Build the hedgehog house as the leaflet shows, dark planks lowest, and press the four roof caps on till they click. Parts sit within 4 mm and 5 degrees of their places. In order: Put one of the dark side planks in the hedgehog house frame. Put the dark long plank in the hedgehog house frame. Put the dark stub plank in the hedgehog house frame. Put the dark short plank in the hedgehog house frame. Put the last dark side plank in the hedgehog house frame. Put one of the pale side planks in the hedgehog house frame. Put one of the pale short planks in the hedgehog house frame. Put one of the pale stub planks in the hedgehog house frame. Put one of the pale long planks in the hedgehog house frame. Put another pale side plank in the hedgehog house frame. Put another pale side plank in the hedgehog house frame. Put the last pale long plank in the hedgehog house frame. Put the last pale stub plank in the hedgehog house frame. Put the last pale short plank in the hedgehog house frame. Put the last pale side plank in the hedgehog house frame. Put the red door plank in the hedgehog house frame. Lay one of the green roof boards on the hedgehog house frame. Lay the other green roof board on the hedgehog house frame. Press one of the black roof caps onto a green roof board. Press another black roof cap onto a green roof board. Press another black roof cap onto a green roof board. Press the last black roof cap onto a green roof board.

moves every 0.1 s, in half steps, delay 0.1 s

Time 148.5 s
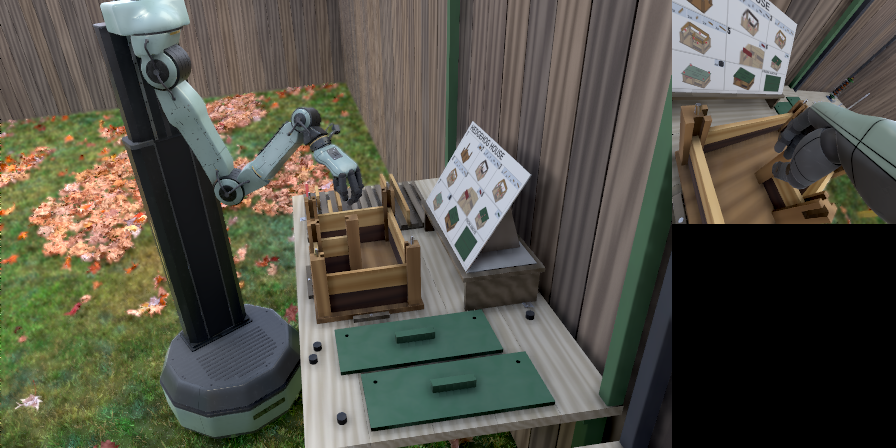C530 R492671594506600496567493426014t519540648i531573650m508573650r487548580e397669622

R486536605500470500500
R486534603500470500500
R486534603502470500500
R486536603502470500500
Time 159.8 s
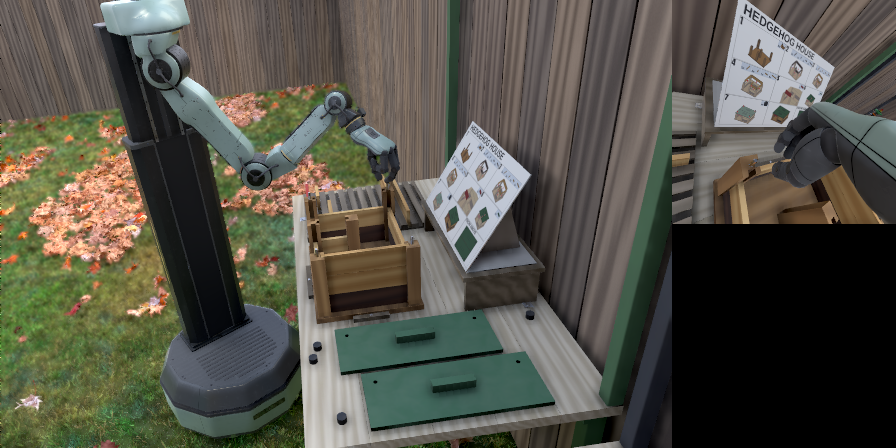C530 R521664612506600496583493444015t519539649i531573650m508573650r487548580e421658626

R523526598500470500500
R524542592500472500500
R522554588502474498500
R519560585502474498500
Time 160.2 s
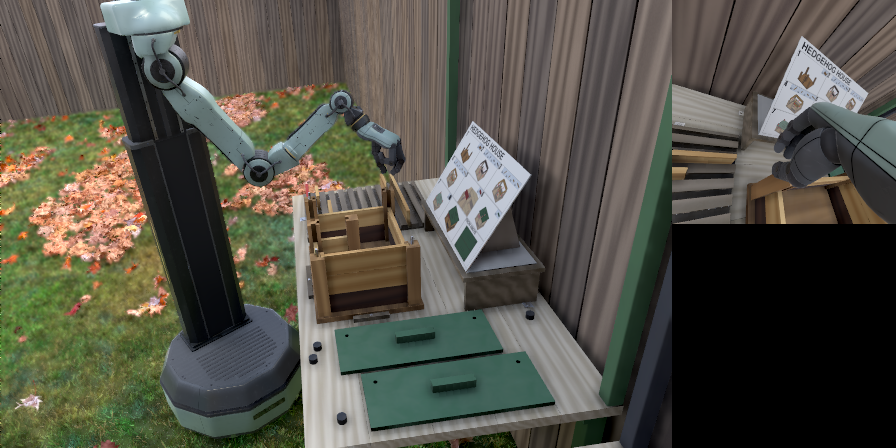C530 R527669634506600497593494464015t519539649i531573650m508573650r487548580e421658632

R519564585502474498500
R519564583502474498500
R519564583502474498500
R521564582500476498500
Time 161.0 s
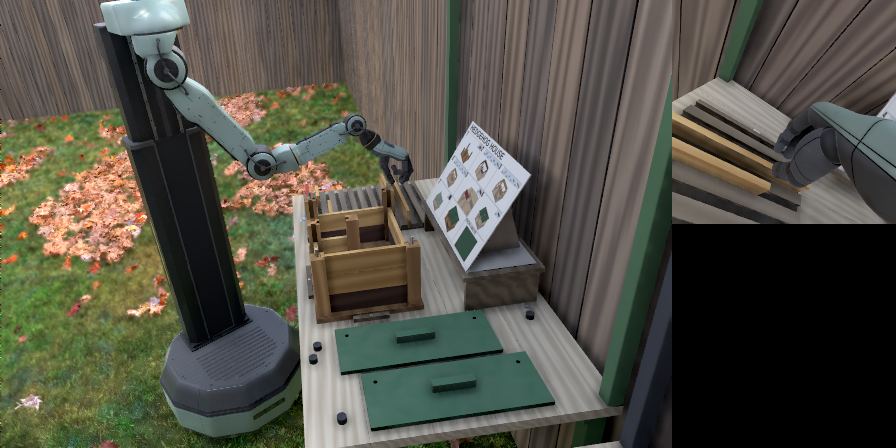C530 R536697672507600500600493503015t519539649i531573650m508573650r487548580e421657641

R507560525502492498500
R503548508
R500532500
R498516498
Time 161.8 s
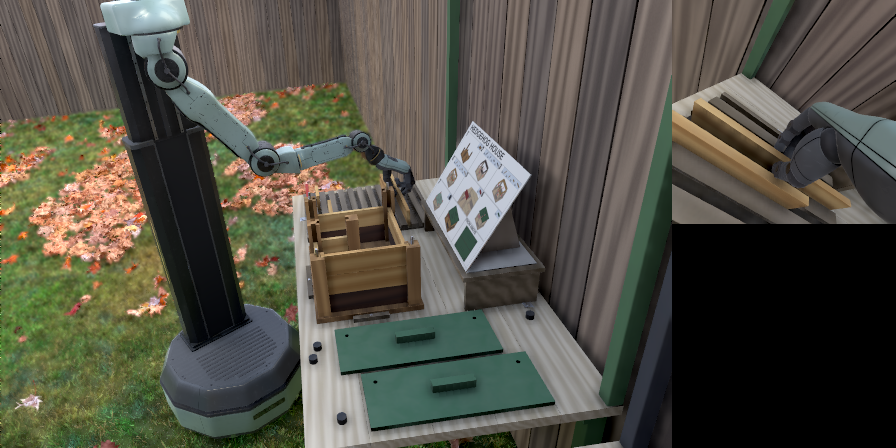C530 R538712680507600501599493511015t519539649i531573650m508573650r487548580e423655643

Rt500506500i500495500m500495500
Ri500494500
R500502500t500501500i500499500m500495500
Rt501508498i499497499m499498499
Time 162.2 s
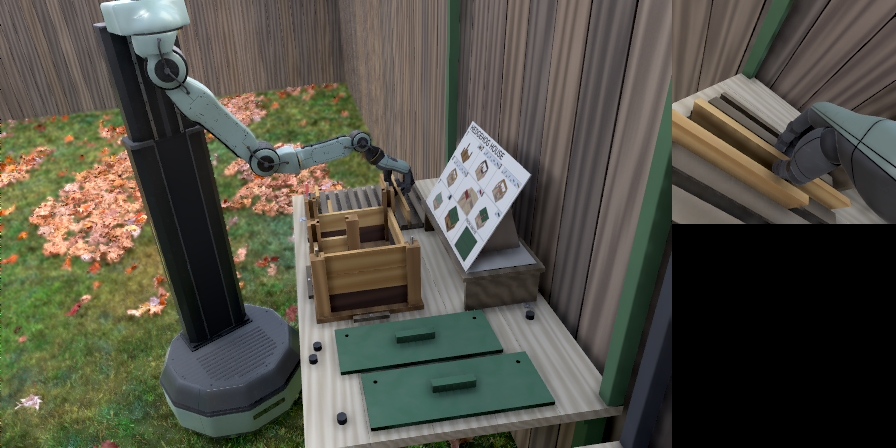C530 R538712680507600501599493511009t519541650i531569651m509570650r487548580e423655643

R498500500t502520493i498492496m499493496r500500497
R498486500t504530488i497486495m499489494r500500496
R500468498t504531487i497485494m499487493
R501450496i497484494m499486493r500500497
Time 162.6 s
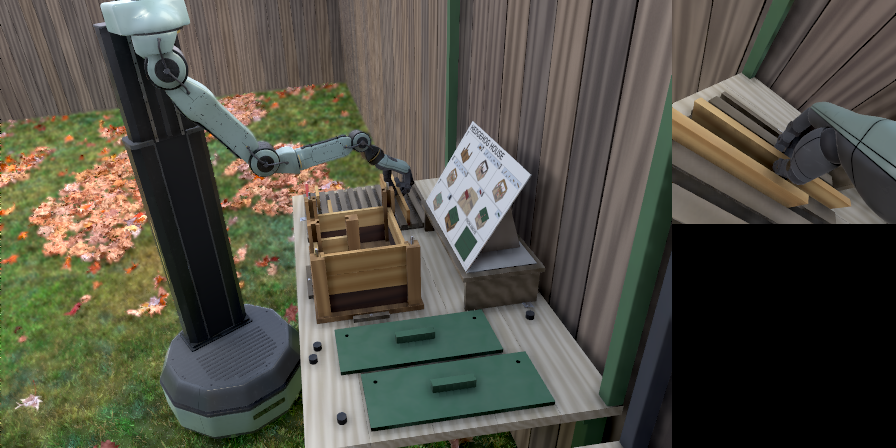C530 R537710680507600501599493511006t519544649i531569650m508569650r487548576e422655643

R499440490r500500497
R498430469r500500497
R495424447r500501497
R494426428r500501497
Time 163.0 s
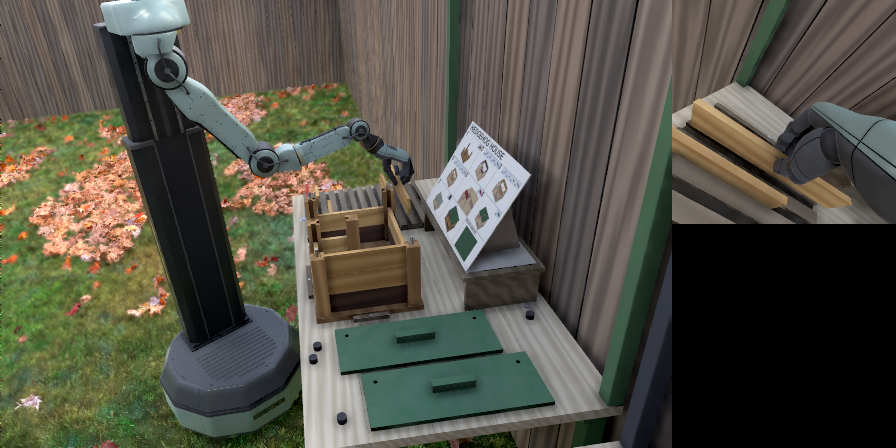C530 R537696675507600501599493511006t519544649i531569650m508569649r487548573e422656641

R495430421498500500500
R493434416r500501497
R493436416
R494436414498500502500
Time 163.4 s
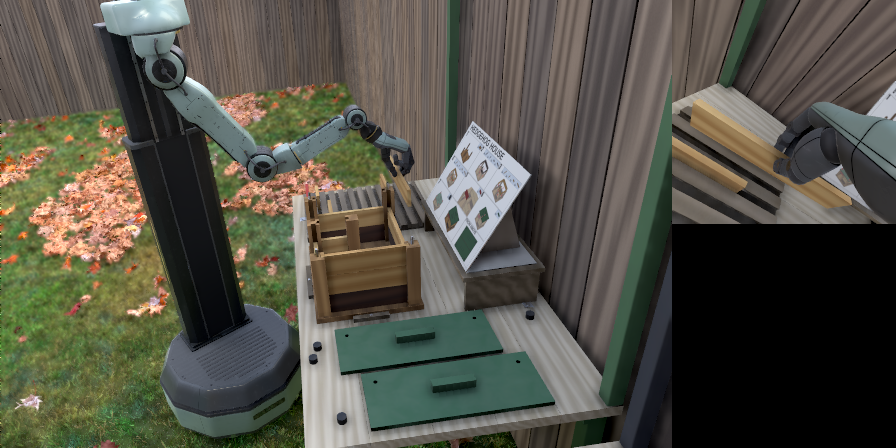C530 R535681657508600500599492510006t519544649i531569650m508569649r487550569e422657634

R493436416r500502498
R491436416
R492436414
R494438412498500502500
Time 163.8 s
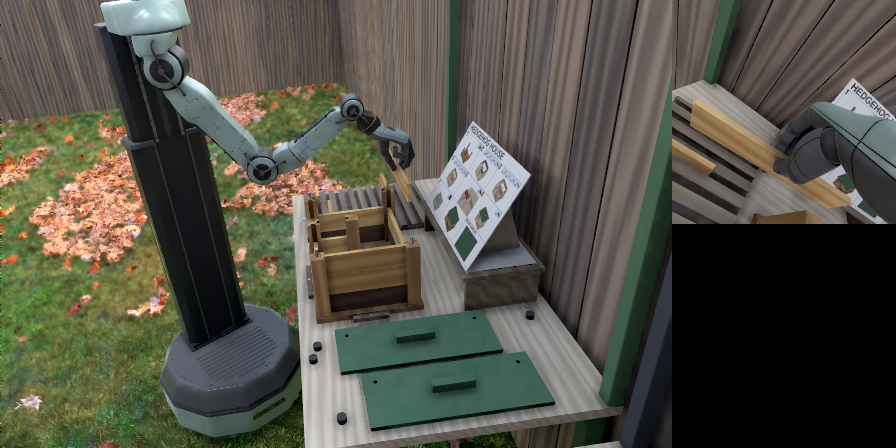C530 R533667639508600499599492511006t519544649i531569650m508569649r487552567e426655626

R494444410
R493452406498500500500
R491462402
R492470400
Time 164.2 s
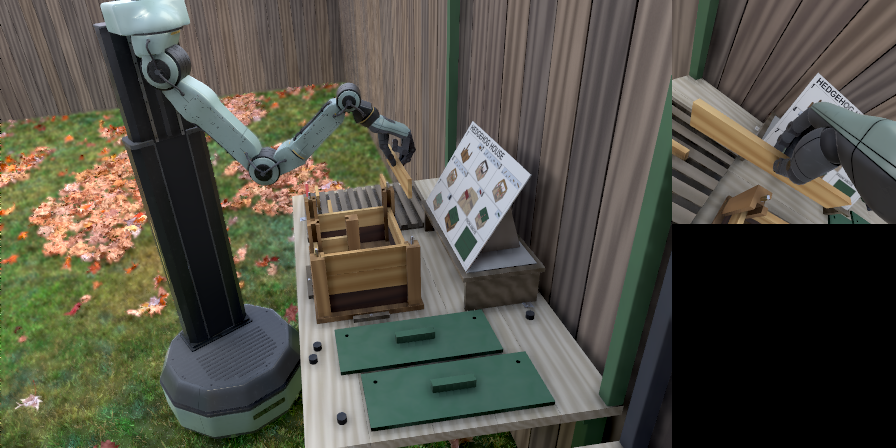C530 R532656618508600498599492511006t519544649i531569650m508569649r487552567e430652617

R490478400498500502500
R490488398
R492492398498500500500
R492496400
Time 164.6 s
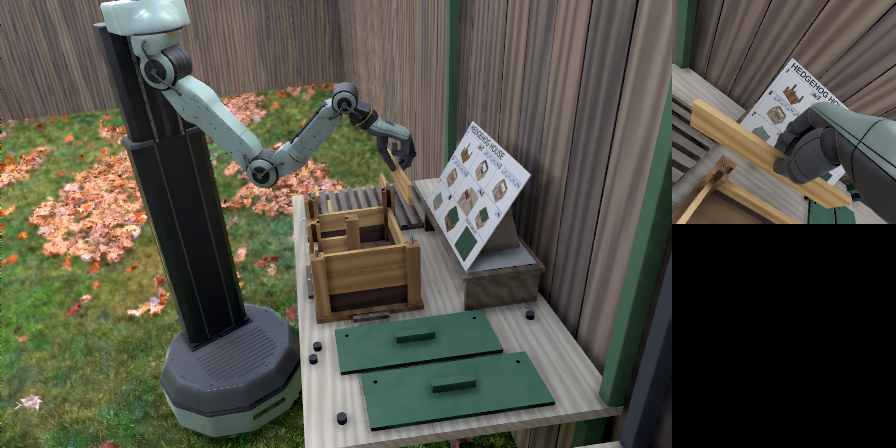C530 R530652595507600497599493511006t519544649i531569650m508569649r487552567e431649605

R491502408498500500500
R492508426
R495514451498502500500
R497510477
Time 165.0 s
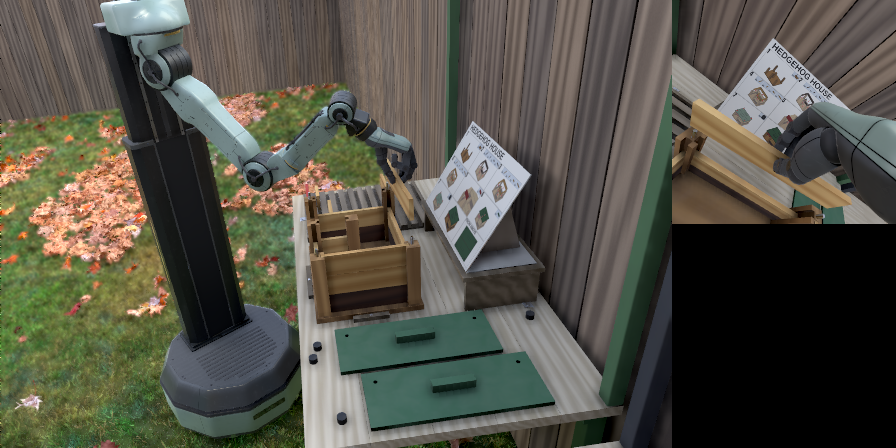C530 R528652578508600497599493511006t519544649i531569650m508569649r487552567e430648598

R499504494
hold
hold
R500512500
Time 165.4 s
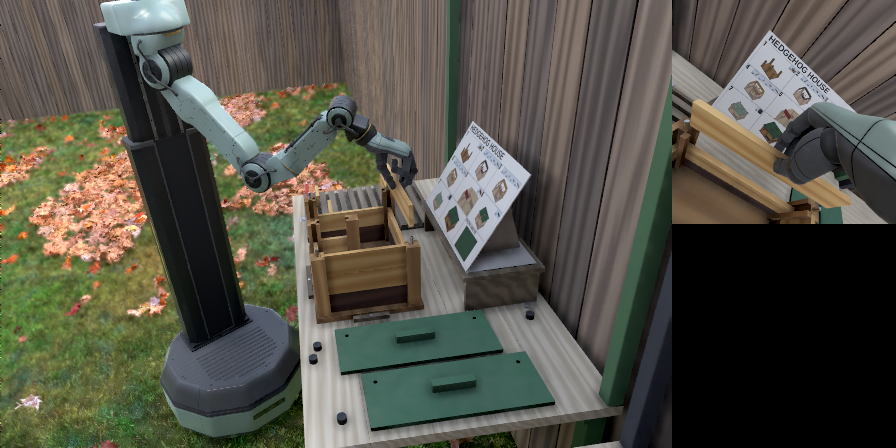C530 R528654575508600496599493511006t519544649i531569650m508569649r487552567e429648597

R500528500500502500500
R500532500
R500530500
R498526500
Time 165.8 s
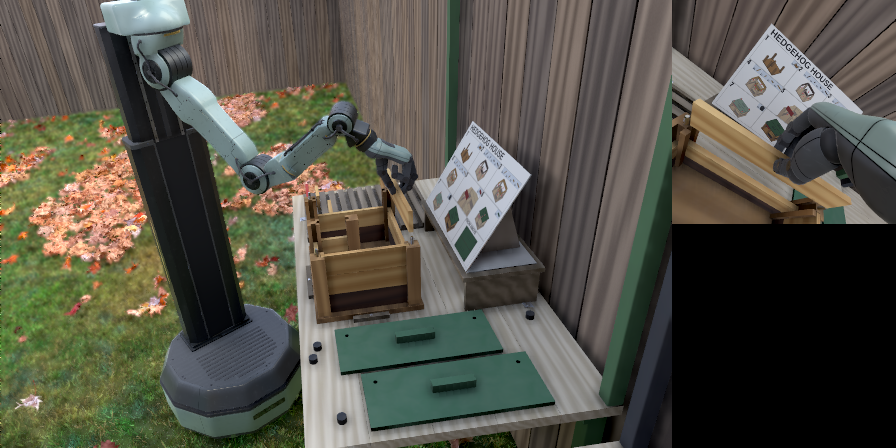C530 R528659575508600496599493510006t519544649i531569650m508569649r487552567e428650598

R498520500
R499512504
R499508508502500500500
R499508504504500501500
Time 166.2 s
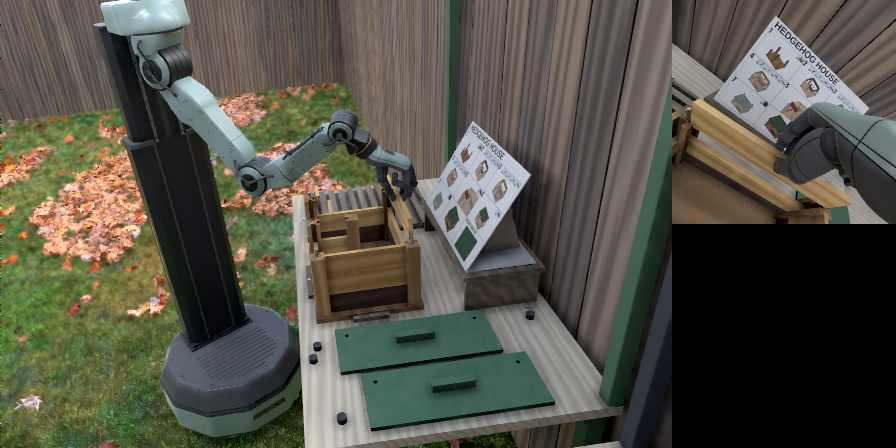C530 R528664575507600496599493510006t519544649i531569650m508569649r487552567e425651599

R500512498506500501500
R501516496506500501500
R500518498506500501500
R498520498
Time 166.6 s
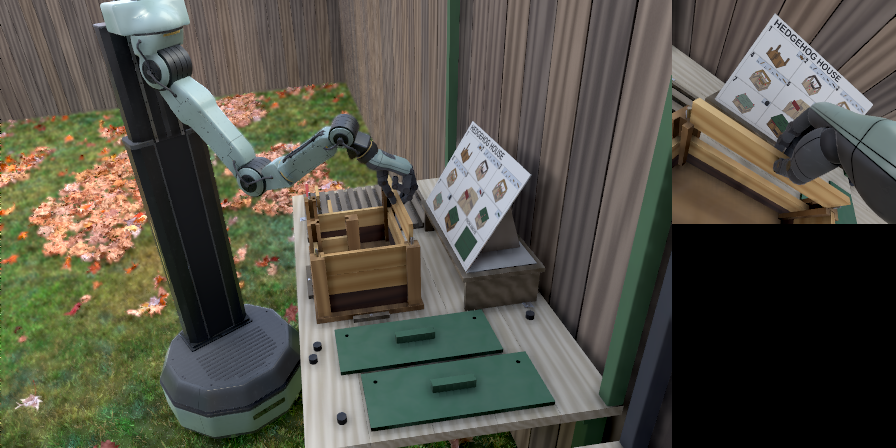C530 R528667575507600500599493509006t519544649i531569650m508569649r487552567e425652598

R499520496
R500512498
hold
R500498500
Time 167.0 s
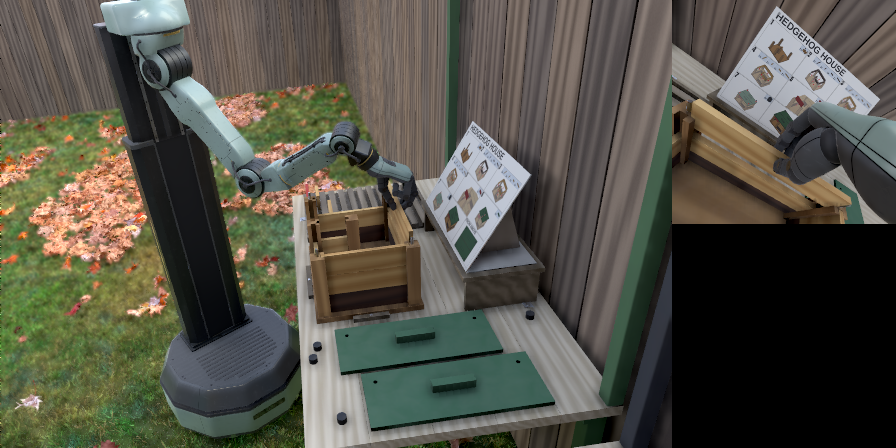C530 R528671574507600501599493509006t519544649i531569650m508569649r487552567e424652599

hold
R498502500
R500518500
R500536500t503523491i498488495m499489495
R500538500t501508498i499496499m500496499
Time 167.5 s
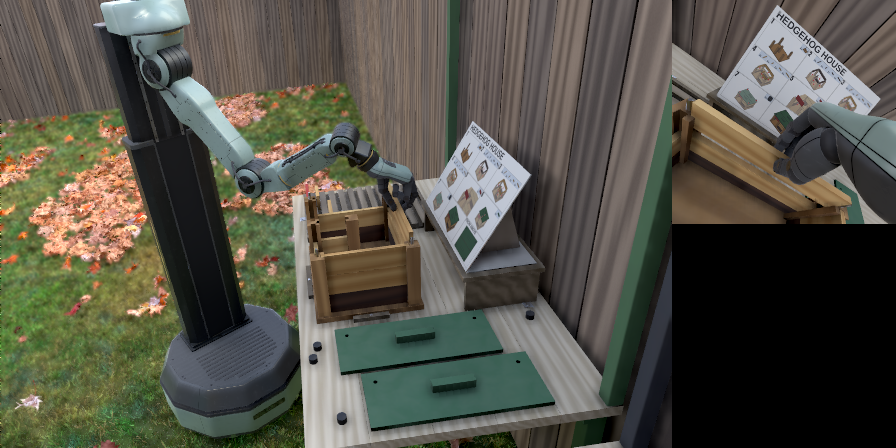C530 R528672574507600501599493509006t519544649i531569650m508569649r487552567e423653599

R500532500t500499500i500501500m500501500
R500516500
Ri500501500
Rt500500499i500501500m500501500
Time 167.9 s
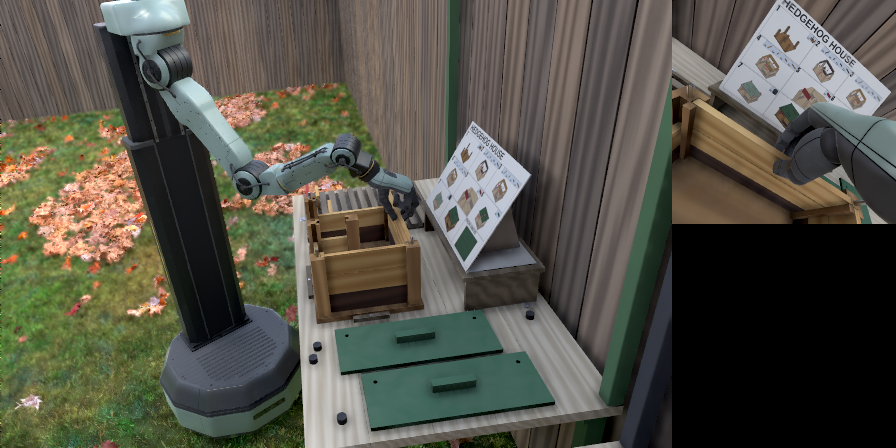C530 R528679574507600501599493509010t519542649i531570650m509571650r487552567e422654600

Rt500498500i500503500m500503500
Rt500497500
R498496500
R498480502m499500500r500498505
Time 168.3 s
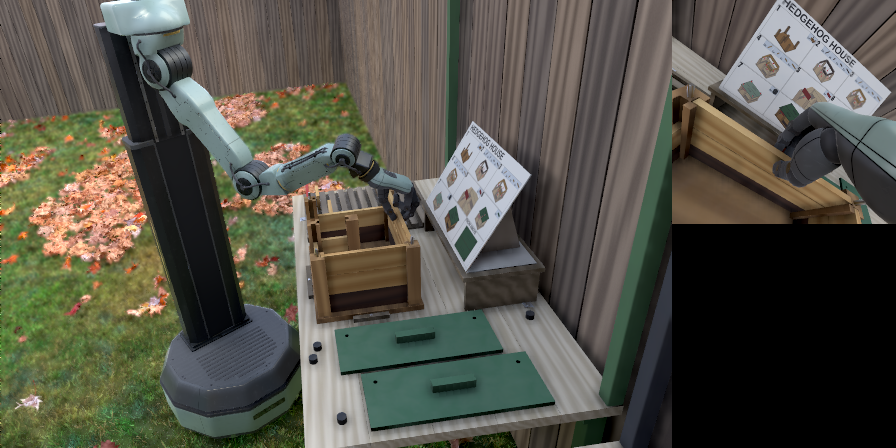C530 R528679574507600501599493509014t519540649i531573650m509573650r487552567e422654600

R495460507t501500500m500499500r500496508
R483452532m500499500r500497509
R468458558r500499507
R455476581r500500505
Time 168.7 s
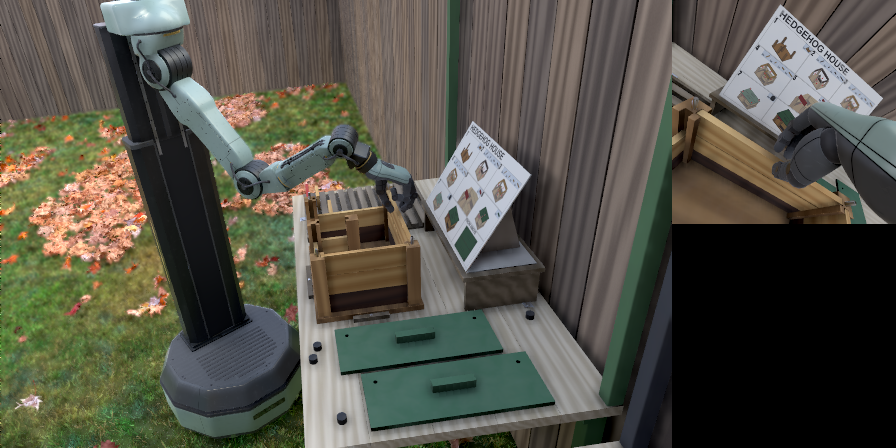C530 R526672577507600501599493509015t519539649i531573650m508573650r487548575e422654601

R449492592
R446500596
R446504596
R446506596502498502500
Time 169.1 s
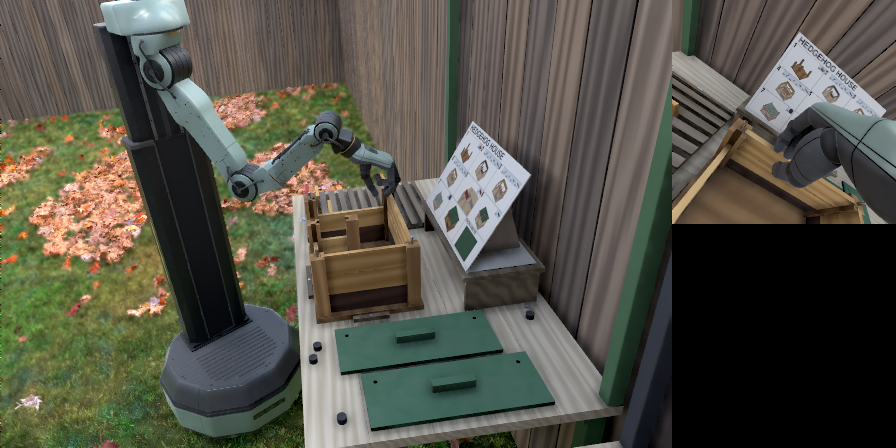C530 R514668599508600501599492509015t519539649i531573650m508573650r487548579e411663613

R446510596
R446518596
R447528594
R449534590
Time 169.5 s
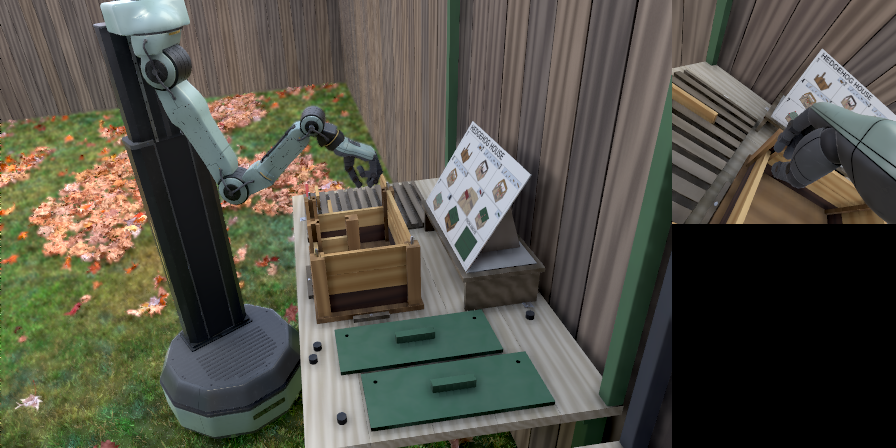C530 R504671618507600501599493509015t519539649i531573650m508573650r487548579e402667620

R450536588500498500500
R450536588
R449536590
R449536590
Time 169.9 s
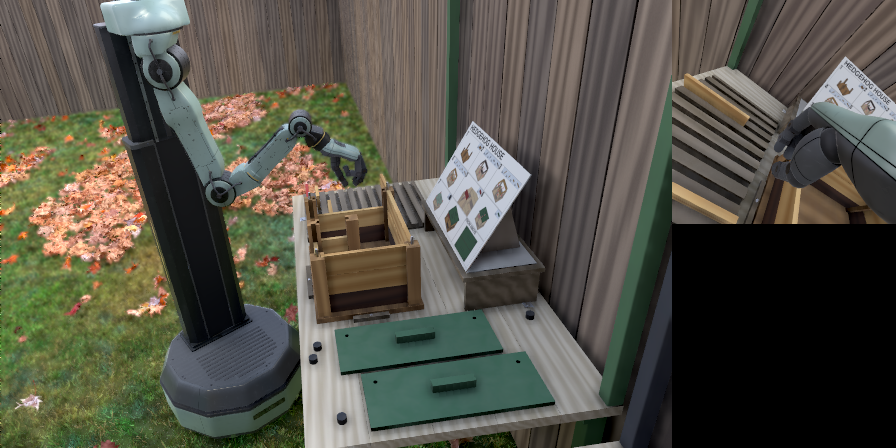C530 R491679640507600501599493510015t519539649i531573650m508573650r487548579e384672626

R450536588
R450536588
R451536588
R451536590
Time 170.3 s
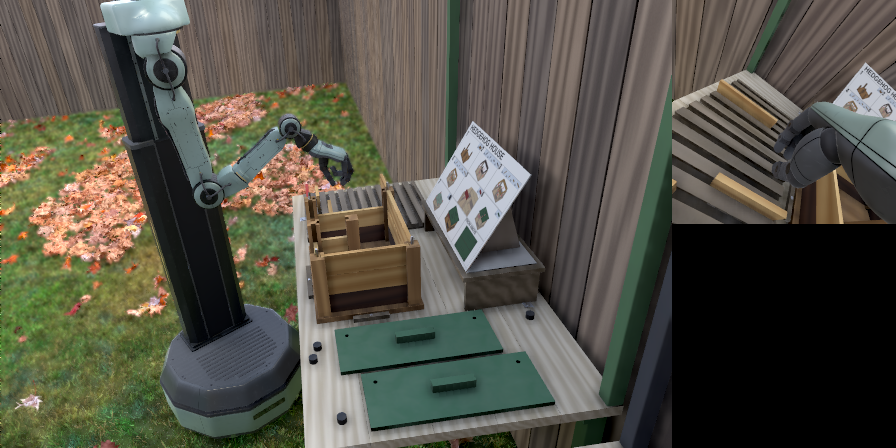C530 R481687658507600501599493510015t519539649i531573650m508573650r487548579e375673627

R450536588
R450536588
R450538588
R452540586
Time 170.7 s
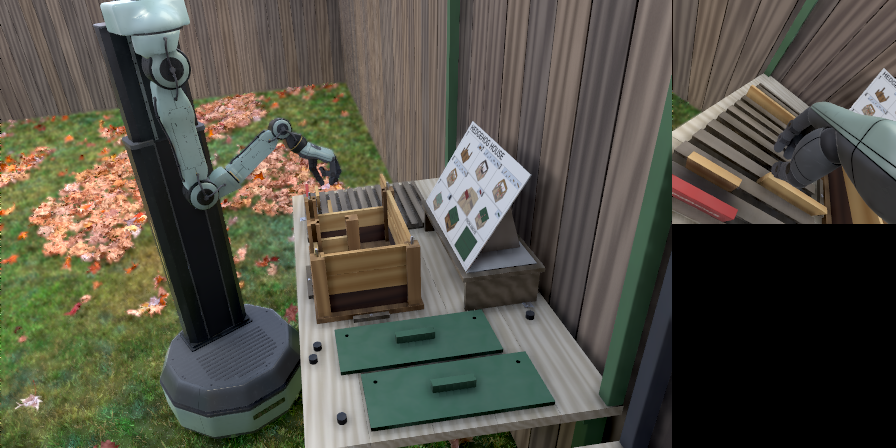C530 R470695678508600501599492510015t519539649i531573650m508573650r487548579e370673626

R455542581500498500500
R468548558
R483554532
R492546511
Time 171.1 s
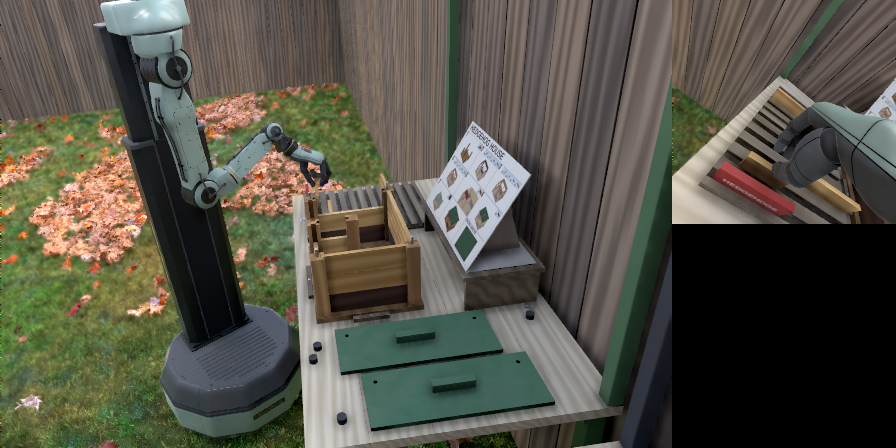C530 R460706696508600500599492511015t519539649i531573650m508573650r487548579e370673626

R498532502
R500516500
hold
hold
